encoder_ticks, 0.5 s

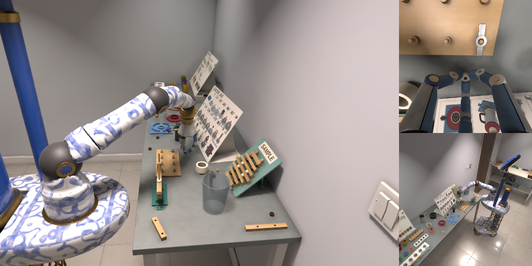R joints -29 64 38 62 -38 65 6, 471 444 35, 1 0 -100, 49 87 0, 12, tips 0 -14 146, 13 7 146, -11 7 146. Torso joints 572. Base. Camera 340 -676 701, 15 88 -45, 99 -14 5
1717,2775,2485,2751,1611,2793,2115,12,0,-14,146,13,7,146,-11,7,146,572,0,0,2048

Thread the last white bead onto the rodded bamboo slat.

1876,2515,2546,3051,1694,2770,2111,0,0,-6,143,2,2,140,-1,1,140,572,0,0,2048
